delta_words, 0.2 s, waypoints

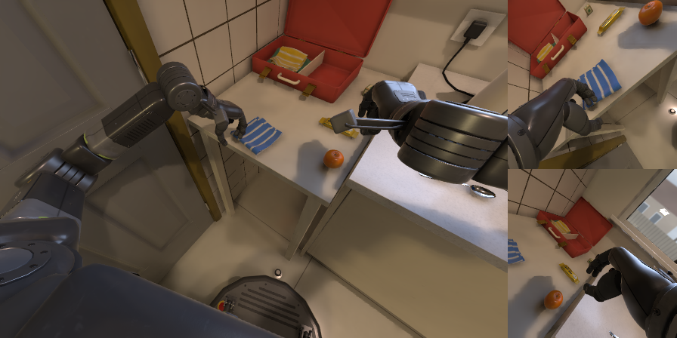R 222 299 326, 9 91 41, 20 -42 88, 20, tips 15 29 124, 23 64 125, 6 65 125, -10 40 66, -21 39 60. L -76 438 419, -4 100 -4, -71 -6 -70, 36, tips 15 -22 124, 23 -72 125, 6 -72 125, -10 -40 66, -22 -39 59. Base. Head 19 50. Camera 1321, -2 82 57, 100 3 0

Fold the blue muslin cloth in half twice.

R right 0 close 1t500500500i500500500m500500500r500500500l500500500 L left 2 down 5 near 2 tipnear 1 open 1t500500500r500500500l500500500 B500500500 E500499
